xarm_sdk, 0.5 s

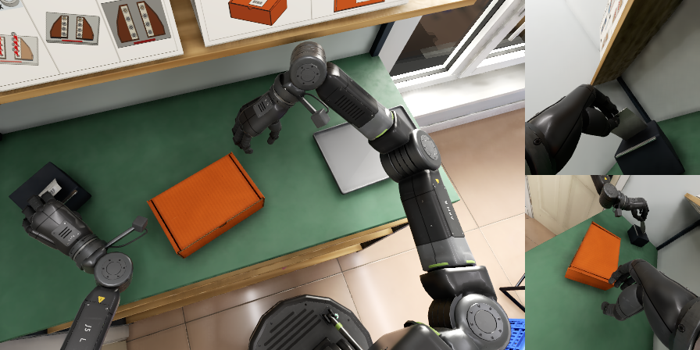R 586 -162 995, -4 0 -100, 26 97 -1, 39, tips 15 20 124, 21 74 125, 4 74 125, -13 75 122, -27 77 109. L 742 283 1000, 86 22 -47, -45 -12 -88, 0, tips 15 -41 123, 21 -53 125, 4 -52 125, -12 -49 121, -28 -50 110. Base. Camera 308 65 1652, 29 -26 -92, -61 -79 3
right.set_servo_cartesian([585.6, -162.4, 995.4, -179.4, -2.3, 164.9])
right.set_gripper_position(348)
right.move_thumb(15.1, 19.6, 124.3)
right.move_index(21.0, 73.7, 125.2)
right.move_middle(3.9, 74.1, 125.2)
right.move_ring(-12.8, 75.1, 121.7)
right.move_little(-27.5, 76.7, 109.3)
left.set_servo_cartesian([741.8, 282.8, 1000.4, -118.0, 0.0, -75.6])
left.set_gripper_position(0)
left.move_thumb(15.4, -40.6, 123.4)
left.move_index(21.2, -52.9, 125.1)
left.move_middle(4.5, -51.8, 124.8)
left.move_ring(-12.2, -48.9, 121.0)
left.move_little(-27.7, -49.7, 109.5)
base.move(0.0, 0.0, 0.0)

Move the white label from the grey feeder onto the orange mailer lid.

right.set_servo_cartesian([585.4, -162.3, 995.7, -179.4, -2.3, 164.9])
right.set_gripper_position(352)
right.move_thumb(15.2, 19.7, 124.4)
right.move_index(21.0, 73.9, 125.3)
right.move_middle(4.3, 74.5, 125.3)
right.move_ring(-12.9, 74.9, 121.7)
right.move_little(-27.5, 76.5, 109.3)
left.set_servo_cartesian([686.8, 218.0, 1041.9, -118.9, 0.1, -81.1])
left.move_thumb(15.9, -45.8, 121.8)
left.move_index(20.9, -49.6, 123.9)
left.move_middle(4.3, -49.8, 123.8)
left.move_ring(-12.8, -48.8, 121.2)
left.move_little(-27.7, -49.6, 109.5)
